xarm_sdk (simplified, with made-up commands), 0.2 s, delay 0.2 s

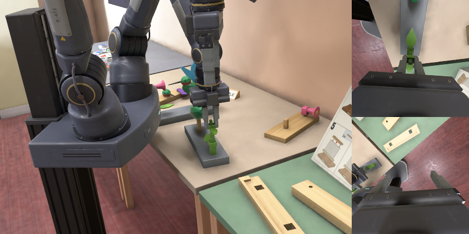R 406 -332 400, 0 0 -100, 0 -100 0, 110. L 355 -11 131, -1 0 -100, 94 34 -1, 19. Base. Camera 490 -1111 633, -20 90 -39, 98 17 -10
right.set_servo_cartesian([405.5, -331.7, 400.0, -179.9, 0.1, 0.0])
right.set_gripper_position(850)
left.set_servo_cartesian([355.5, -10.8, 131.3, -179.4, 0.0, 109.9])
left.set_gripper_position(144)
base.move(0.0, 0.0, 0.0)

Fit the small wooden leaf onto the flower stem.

right.set_servo_cartesian([405.5, -331.8, 400.0, -179.9, 0.0, 0.0])
left.set_servo_cartesian([354.2, -10.5, 109.4, -179.7, -0.3, 110.2])
left.set_gripper_position(0)
base.move(-0.1, -0.1, 0.0)
